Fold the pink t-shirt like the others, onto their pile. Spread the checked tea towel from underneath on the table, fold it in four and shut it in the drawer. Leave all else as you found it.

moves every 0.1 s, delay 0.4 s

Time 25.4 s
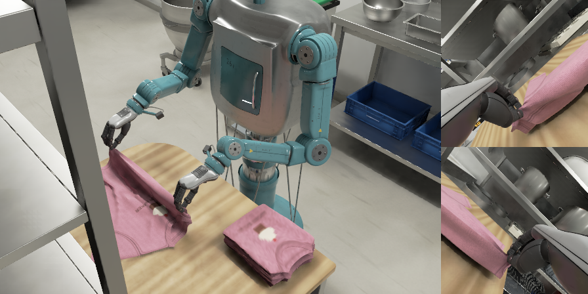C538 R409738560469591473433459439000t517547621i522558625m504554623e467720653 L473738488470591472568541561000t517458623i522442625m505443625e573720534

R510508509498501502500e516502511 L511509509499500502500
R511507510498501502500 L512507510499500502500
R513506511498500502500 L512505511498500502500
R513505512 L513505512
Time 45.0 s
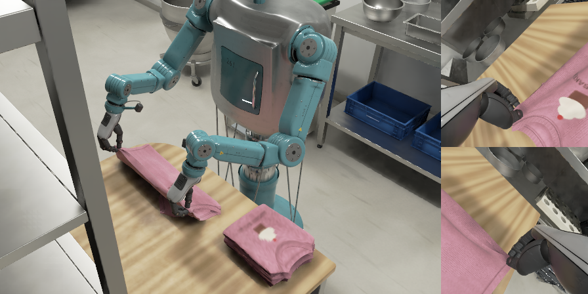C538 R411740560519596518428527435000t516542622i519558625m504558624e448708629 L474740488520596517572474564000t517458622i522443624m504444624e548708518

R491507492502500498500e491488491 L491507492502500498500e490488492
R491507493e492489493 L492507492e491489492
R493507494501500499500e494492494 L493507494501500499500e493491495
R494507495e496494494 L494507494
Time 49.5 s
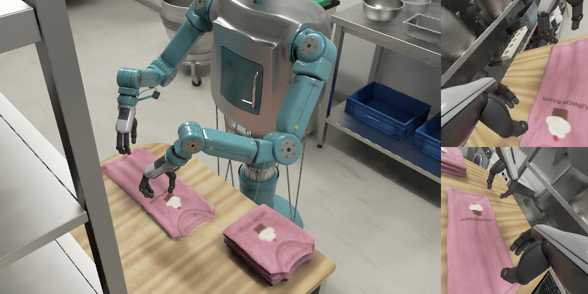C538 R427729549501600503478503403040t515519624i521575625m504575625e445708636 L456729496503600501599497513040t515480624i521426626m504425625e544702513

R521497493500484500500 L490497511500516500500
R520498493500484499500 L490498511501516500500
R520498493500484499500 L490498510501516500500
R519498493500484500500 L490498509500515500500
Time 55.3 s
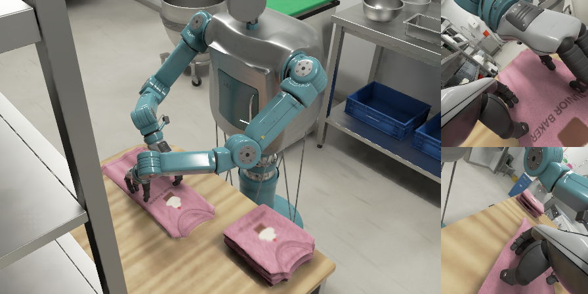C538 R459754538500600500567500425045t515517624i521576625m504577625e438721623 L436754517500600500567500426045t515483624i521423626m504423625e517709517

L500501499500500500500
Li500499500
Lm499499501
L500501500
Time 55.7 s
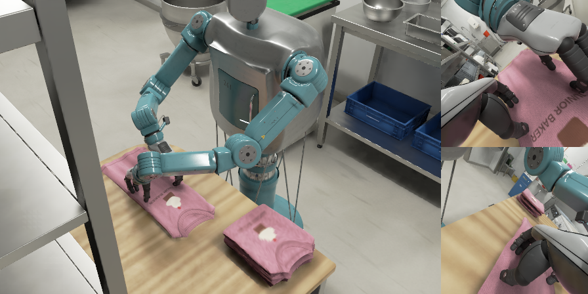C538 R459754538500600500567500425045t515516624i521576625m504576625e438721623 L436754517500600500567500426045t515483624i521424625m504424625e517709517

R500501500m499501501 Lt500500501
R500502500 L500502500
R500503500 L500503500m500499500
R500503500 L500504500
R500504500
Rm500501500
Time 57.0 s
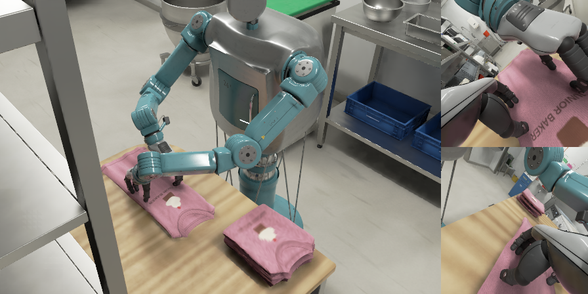C538 R459754538500600500567500426042t515518624i521575625m504575625e438721623 L436754517499600500567500426042t515481624i521424625m504424625e517710517

R499503500t499498502i500499501 Lt500498500i500504500
Rt499494503i500501501m500499501 L500504500t499504502i500500501
R499504501t499494502i500502501m500499501 Lt499506502i500499501m500501501
Rt499494502 Lt499506502i500498501
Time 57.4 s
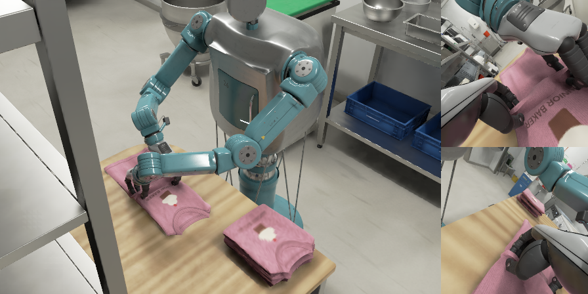C538 R459755538500600500567499426010t517540620i520562623m504567623e438722623 L436754517499600500567500426016t516464621i521435624m504431624e517710517

Rm500499501
L501505499
Rt500494501i501504501m500501501 Lt500504501i500497501m500499501
Rt500491502i501506501m500503501 Lt500507501i500495501m500498501
Rt500490502i500507501m500504501 Lt500508501
R499504501t500491502i500507501m500504501 L501504499t500508501i500494501m500497500
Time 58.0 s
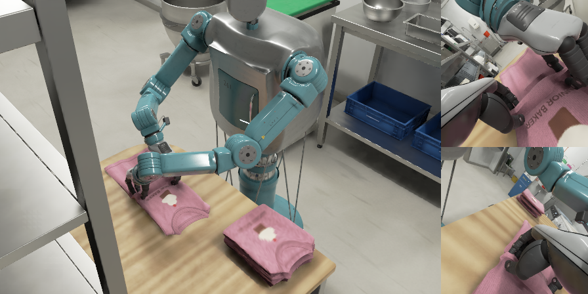C538 R459754538501600499567499426014t515535623i521562624m504565624e438722623 L436754517499600500567501426017t515467623i521436624m504433624e517710517

Rt500491501i500506501m500504501 Lt500508501m500497500
Rt500491501m500504501 Li500495501m500497501
Rt499491501i500504501 L500505500t500506501i500495501
R499504500t500498501i500499501m500499501 Lt500500501i500500501m500502501
Rt500505500i500498500m500499500 Lt500495500i500501500m500501500
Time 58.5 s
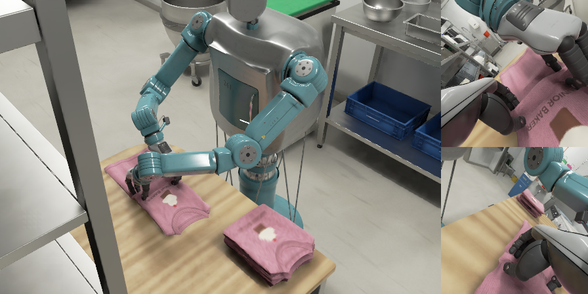C538 R459754538500600499567499426023t515530624i521567625m504567625e438722623 L436754517499600500567501426024t515472623i521434624m504432625e517710517

R499504500501500500500t501512498i500493498m500496499 L501504499t501486497i500507498m500503499
Rt501518495i500490497m500494498 Lt502479494i500512497m500506498
Rt502519494i500488497m500493498 Lt502478493i500514496m500507498
Rt501515495 Lt501484494m500506498
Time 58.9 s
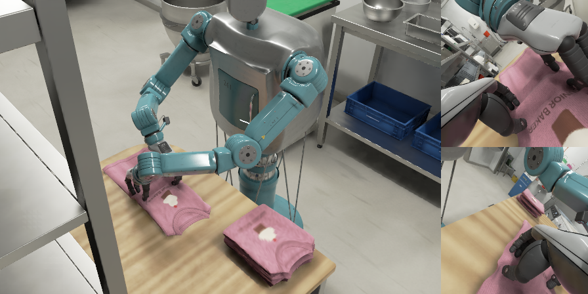C538 R459754538500600499567499426030t515524624i521569626m504569625e438721623 L436754517499600500567501426029t515475624i521432625m504431625e517710517

Rt501508498m500497500 L500503500t501490496m500505499
R500503501t500506499 L500504500t500492498i499507499m500504500
R500504501t500503499i500496499 Lt500495499i499505499m500502500
Rt500501500i500498500m500498500 Lt500497499m500502500
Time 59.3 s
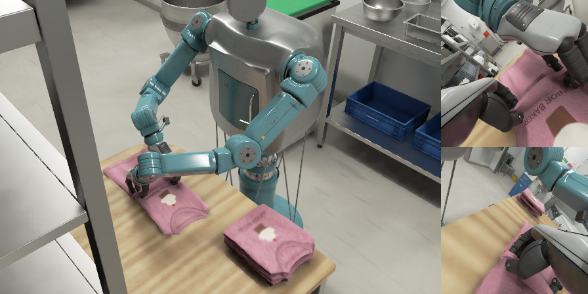C538 R459754538500600500567500426008t516539621i521561623m504563623e438721623 L436754517499600500567500426007t517460621i521440623m504436623e517710517

R499505500t500498501i500500501m500499501 Lt499499500i500503500
Rt500496502i500501501m500500501 Lt499502501i500501501m500501501
Rt500500501i499500500m500499500 Lt499499500i500502500m500501500
R499505501t500501500i500499500m500499500 L501505499t500496499i500503499m500502500
Rt500505498i500497499m500497500 Lt500491497i500506498m500503499
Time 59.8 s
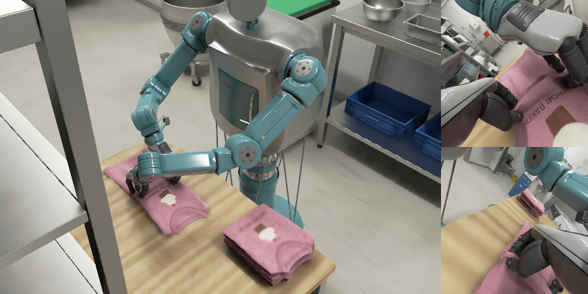C538 R459754538500600499567499425006t516540622i521559624m504561624e438722623 L436754517499600500567501426007t517461622i521440624m504438624e517710517

R499504501t501514495i500491497m500495499 Lt501483494i500511496m501506498
Rt502520492i499487495m500493498 Lt502480492i499514495m501507498
Rm500493498
R499505501i499487495 L501504499t501481492m500507498
Rt503519491m501493497 Lt502480491i500515494m500507497
Rt503520491i500486495m501492497
Lm500507497
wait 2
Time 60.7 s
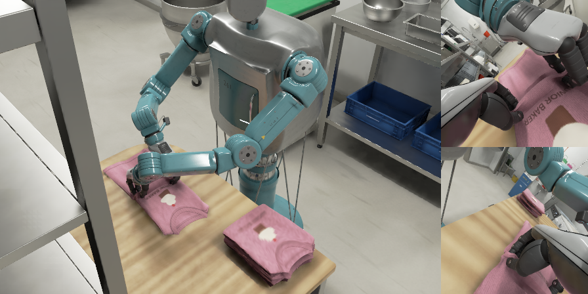C538 R459754538500600499567499426003t515541622i521558624m504559624e438722623 L436754517499600500567501426004t517460622i521441624m504440624e517710517

R499501501 L501501500
R500497502 L501497500
R500492501m500492497 L501492500m500507497
R500488501i498486494 L501488500t501479491
R501486501 L500486500i499516494
R501485501t502521490 L500486500m501507497
R501484500 L500485500
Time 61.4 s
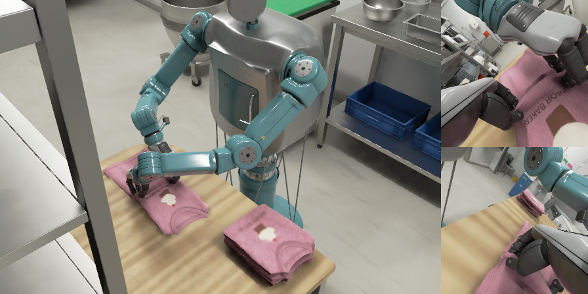C538 R459754538500600500567500426002t516541622i522557624m504559624e438721623 L436754517500600500567500426004t517460622i521441624m504441624e517710517

R501485500 L501484501500500499500m501508497
R501485501501500500500 L501485501
R501485501 L501486501
R501486501 L501487500i499517493
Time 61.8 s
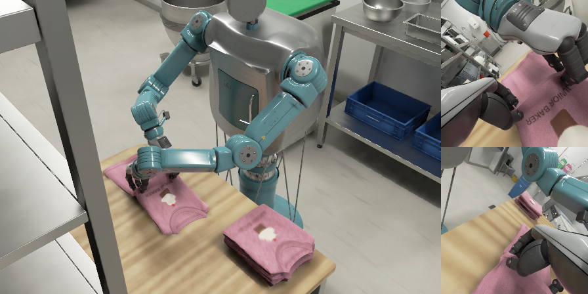C538 R460748538500600500567500425002t515541622i520557624m504558624e437720622 L436748517500600500567500426004t517460622i521441625m504441624e517709516

R501487500 L500487500t501478490
R501489500 L500489500
R500491500 L500491501
R500495501500499500500 L500495501
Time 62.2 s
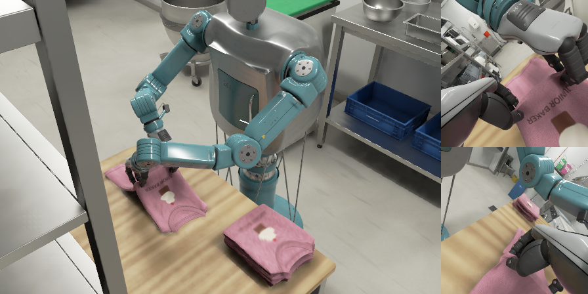C538 R460742539500600501567501425002t515541622i520557624m504558624e435717620 L436742517501600500567500426004t517460623i521441625m504442624e517707515

L500498500
R500500500
hold
hold
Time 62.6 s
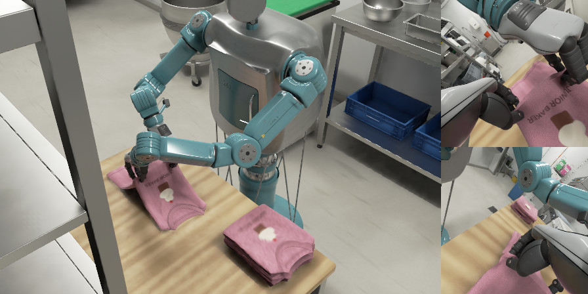C538 R460737539500600501567501425002t515541622i520557624m504558624e434716619 L437737518501600500567500426004t518461623i523442625m505442624e516706514

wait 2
R501494500 L501494501
R502487501 L502487501e501495494
R502481502 L502481501e502491490
R502479502 L502479501e502489488
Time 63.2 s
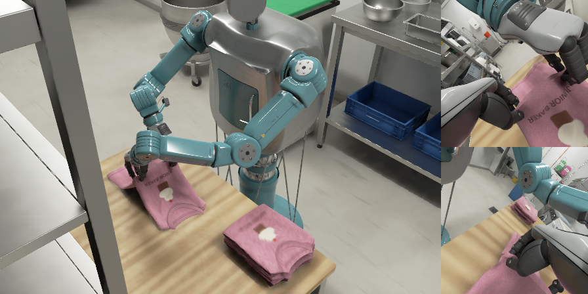C538 R460736539500600501567501426002t515541622i520557624m504558624e434716619 L437736518501600500567500426004t518461623i523442625m505442624e516706514

R502478502500501500500 L502478502e502488489
R502477501 L502477502e500488491
R502477502 L502477502e500488491
R503478502 L502478502e501488491
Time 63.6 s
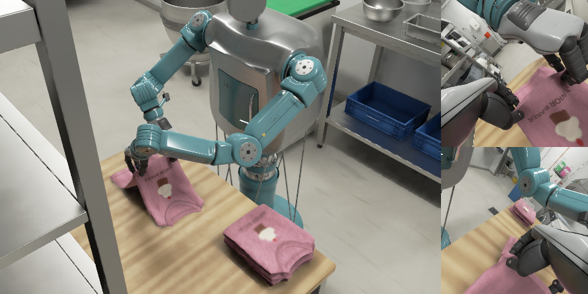C538 R461730539500600501567501426002t515541622i520557624m504558624e433714618 L437730518500600500567499426004t518461623i523442625m505442624e516704512

R502481502 L502481501e501489493
R501484501 L502485501e501490494
R501491501 L501491501e501493496
hold
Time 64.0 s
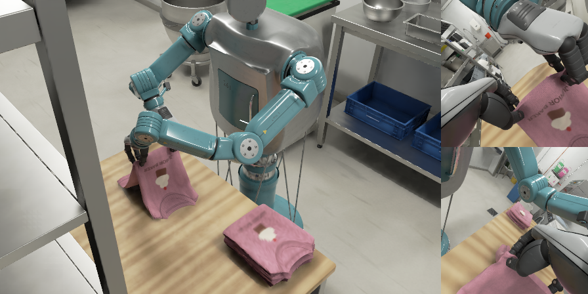C538 R462721540500600501567500425002t515541622i520557624m504558624e431710615 L438720519500600500567499426004t518461623i523442625m505442624e517699508

hold
hold
hold
R500497500499500501500 L500497500500500501500
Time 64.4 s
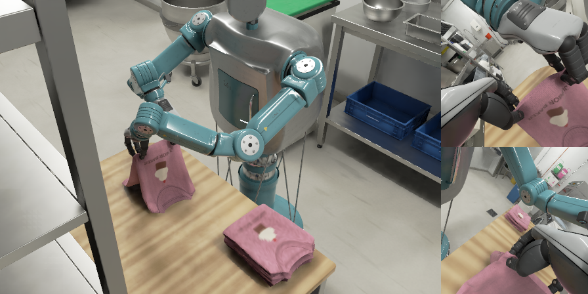C538 R462715541500600501567500425002t515541622i520557624m504558624e430707613 L439715519501600500567499426004t518461623i523442625m505442624e517695505

R500491500e499488502 L500490500e500491503
R500483500e500478504 L500483500e500482506
R501477501e501473504 L500477501e500475508
R501474501e501472502 L501474501e499473507
R500475500e501472502 L500474500e500473506
R500478500e502474503 L500477500e500475506
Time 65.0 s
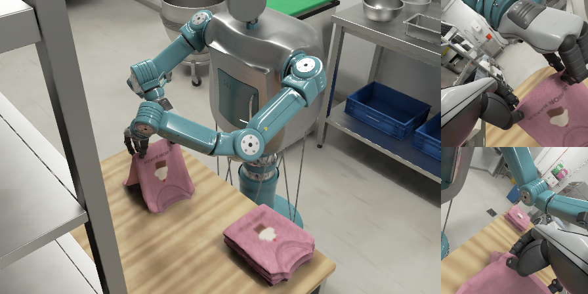C538 R462714540499600500567500425002t515541622i520557624m504558624e430705613 L439713519500600500567500426004t518461623i523442625m505442624e517693505

R500479500e503476503 L500479500e501476506
R500479500e503476503 L500480500e501476506
R500480499e503476503 L500480500e501476506
R500481500e503477503 L500481500e501476506
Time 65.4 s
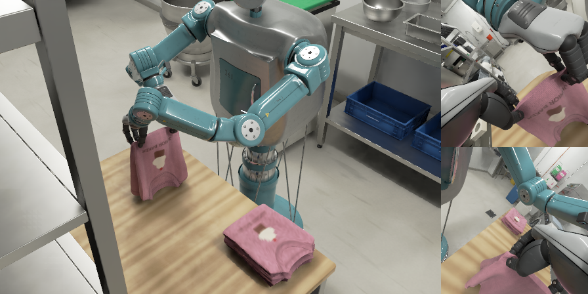C538 R463703541499600500567500425002t515541622i520557624m504558624e430693614 L439702519500600500567500426004t518461623i523442625m505442624e517682508

R500480500e503477503 L500480500e500476506
R499480500e503477502 L500480500e500476506
R499480500e503477502 L499480500e500476506
R500480500e503477502 L499481500e499476506
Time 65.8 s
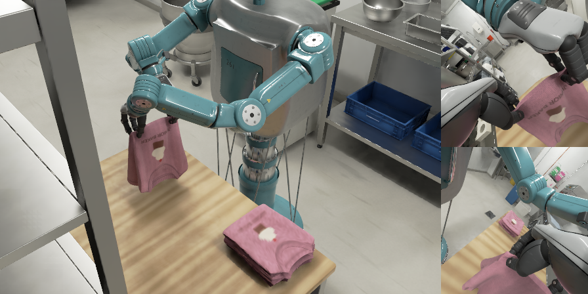C538 R462694541499600500567500425002t515541622i520557624m504558624e432683615 L439694519500600500567500426004t518461623i523442625m505442624e517672511

R500483500e503478503 L500483500e500478507
R500488500e503483503 L500489500e500483506
Re502491502 Le499492504
hold
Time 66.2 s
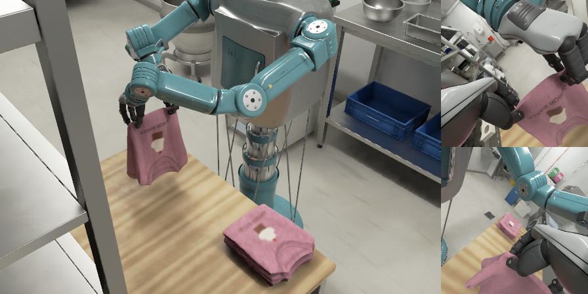C538 R462685541499600500567500425002t515541622i520557624m504558624e433673616 L439685519500600500567500426004t518461623i523442625m505442624e517661513

hold
R500499499
hold
hold
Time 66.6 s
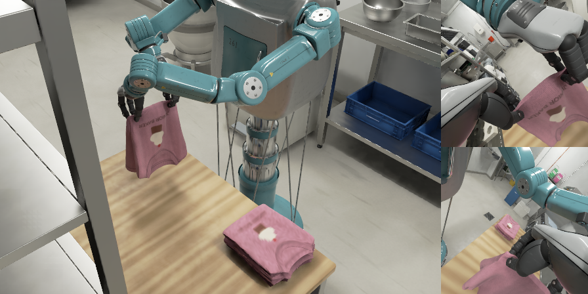C538 R462680541499600500567500425002t515541622i520557624m504558624e434666618 L439680520500600500567500426004t518461623i523442625m505442624e517654516

hold
hold
hold
hold
